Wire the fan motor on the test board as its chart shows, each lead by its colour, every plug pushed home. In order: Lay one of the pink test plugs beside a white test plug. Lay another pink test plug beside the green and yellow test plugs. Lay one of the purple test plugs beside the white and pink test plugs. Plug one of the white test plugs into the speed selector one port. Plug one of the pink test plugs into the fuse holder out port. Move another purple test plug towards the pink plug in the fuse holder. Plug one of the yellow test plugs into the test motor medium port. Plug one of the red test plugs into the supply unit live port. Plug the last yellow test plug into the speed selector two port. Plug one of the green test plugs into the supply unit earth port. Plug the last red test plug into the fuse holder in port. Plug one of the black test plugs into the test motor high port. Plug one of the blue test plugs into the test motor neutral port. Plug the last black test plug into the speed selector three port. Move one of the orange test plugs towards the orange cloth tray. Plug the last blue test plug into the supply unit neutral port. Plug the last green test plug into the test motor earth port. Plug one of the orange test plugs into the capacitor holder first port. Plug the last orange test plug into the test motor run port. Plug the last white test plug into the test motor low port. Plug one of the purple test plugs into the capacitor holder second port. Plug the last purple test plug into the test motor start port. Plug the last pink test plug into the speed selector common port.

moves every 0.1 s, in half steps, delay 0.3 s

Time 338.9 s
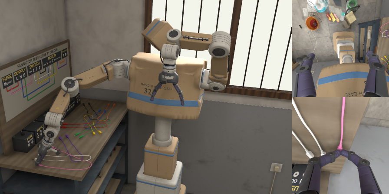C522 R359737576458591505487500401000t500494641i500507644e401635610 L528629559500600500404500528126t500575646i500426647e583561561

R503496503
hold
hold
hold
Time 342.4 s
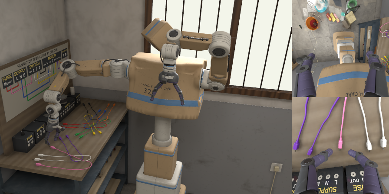C522 R364731621484598508455500411033t500475646i500525646e391624652 L529629559500600500404500528126t500575646i500426647e584561561

R502518501t500505500e500508479
Rt500505500i500495500
R502498501t500505500i500495500
Rt500505500
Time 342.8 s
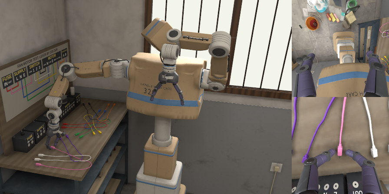C522 R364738621485598508454501411023t500481646i500520646e391626647 L529629559500600500404500528126t500575646i500426647e584561561

R504498501t500505500i500495500
Rt500505500i500495500
Rt500505500
Rt500506498i500492497
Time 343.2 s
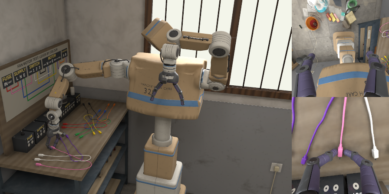C522 R365738621485598508454500411012t500486646i500515646e391626647 L529629559500600500404500528126t500575646i500426647e584561561

Rt500518490i500473485
R502496501t500529481i500459471
R509474505498502501500t500531479i500455466
R521446512498504501500t500526484i500461474
R541426524498512499500t500519489i500468481
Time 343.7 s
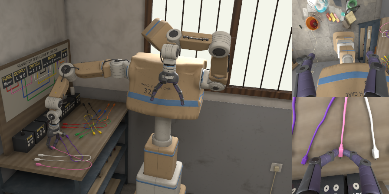C522 R365738621485598508454501411006t500490645i500512646e391626647 L529629559500600500404500528126t500575646i500426647e584561561

R557420535500524500500t500520489i500466480
R573432544500532500500t500524486i500462475
R584450549501536498500t500527483i500459471
R593470554502538499500t500530480i500456466
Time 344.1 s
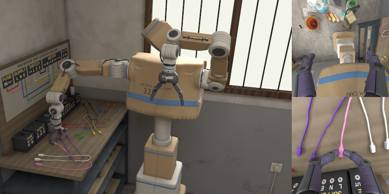C522 R370726625485599508448499415006t500490645i500512646e392621661 L529629559500600500404500528126t500575646i500426647e584561561

R594490556502536499500
R592512556501536498500t500529481i500456467
R589532553501536498500
R580554546501534498500
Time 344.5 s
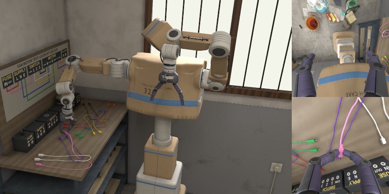C522 R389718636487598512427499431005t500491644i500512645e396620673 L529629559500600500404500528126t500575646i500426647e584561561

R566568538501528498500
R546566528500518500500
R529554517
R514534508
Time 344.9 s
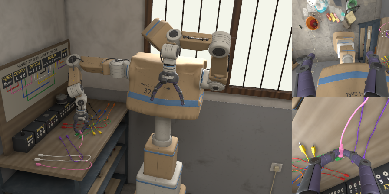C522 R407727646491598515412499452005t500491644i500512645e394621669 L529629559500600500404500528126t500575646i500426647e584561561

R505516504
Rt500527483i500458470
Rt500522488i500464478
R502498501t500516492i500471484
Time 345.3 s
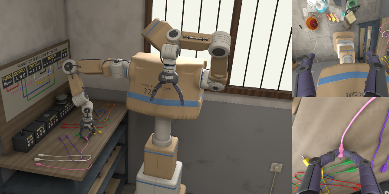C522 R412738649492598516410499457005t500491644i500512645e392624662 L529629559500600500404500528126t500575646i500426647e584561561

Rt500512495i500477489
Rt500509496i500482492
R502498501501500498500t500504499i500494498
Rt500499500i500501500
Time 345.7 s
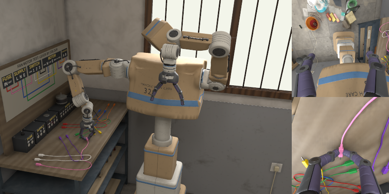C522 R412738649492599515410499457006t500490645i500512646e392624662 L529629559500600500404500528126t500575646i500426647e584561561

Rt500498500i500503500
R502494501t500496500i500504500
R502474501t500483500i500515500
R498450501t500484500i500515500
